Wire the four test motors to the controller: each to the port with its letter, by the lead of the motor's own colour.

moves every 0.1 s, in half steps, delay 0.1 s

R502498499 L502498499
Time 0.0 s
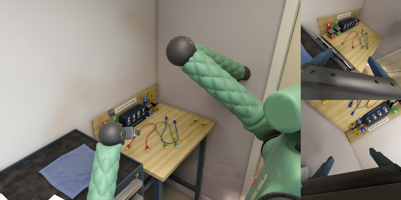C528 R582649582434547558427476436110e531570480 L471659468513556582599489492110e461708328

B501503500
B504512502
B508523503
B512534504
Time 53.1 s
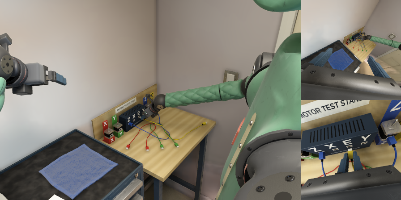C528 R484710581448576539560500580015e624625515 L422573410508557582599489498110e421623268

R493496504
R493496504499500498500
R493496504
R493496504
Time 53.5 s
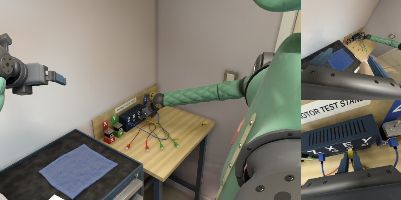C528 R482710583449577538560500580015e621626515 L422574410508557582599489498110e421623268

R495498503
hold
R497498504
hold
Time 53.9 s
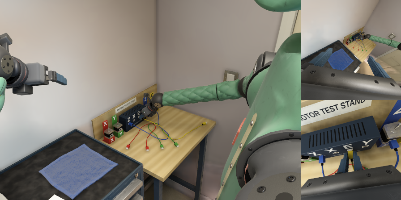C528 R482710583449577538560500580015e620626515 L423573410508557582599489498110e421623268

hold
hold
R495496503
R493496504504500503500
R490496507504500505500
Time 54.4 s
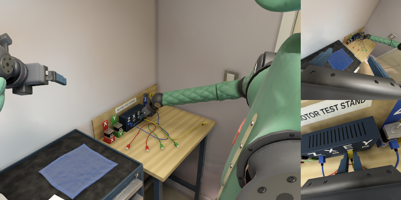C528 R481710584449577538560500580015e620627515 L423573410508557582599489498110e421623269

R488496508
R488496508503502505500
R486496509
hold
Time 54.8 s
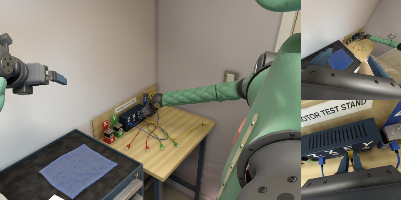C528 R481710584448576539560500580015e620628515 L423573410508556582599489498110e421623269

R487496511504500503500
hold
hold
hold
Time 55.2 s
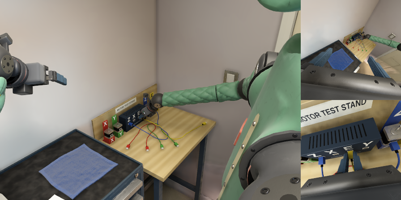C528 R481711584448576539559500581015e619628515 L423573410508557582599489498110e421624269

hold
R492496506502502504500
R495496503501502502500
R498496501500502500500
R501494497
R501494497498500501500
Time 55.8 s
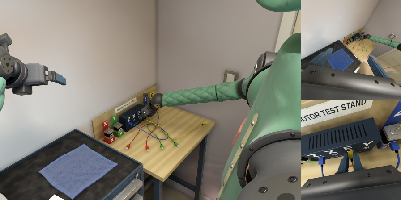C528 R481710584448576539560500580015e620627515 L422574410508557582599489498110e421624268

hold
R500496496500500500500
hold
hold
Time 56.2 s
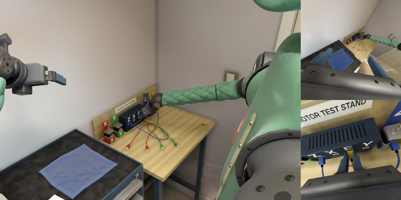C528 R481710584449577539560500580015e620627515 L422573410508557582599489498110e421623268

R501496497500500500514
hold
hold
R503494496
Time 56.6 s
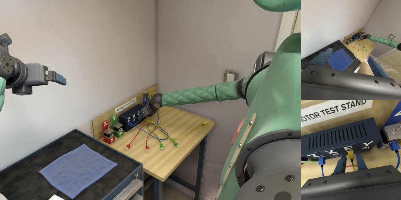C528 R481711584449577539560500580029e620627515 L422573410508557582599489498110e421623268

hold
hold
hold
R505490496
R508484494500502500500
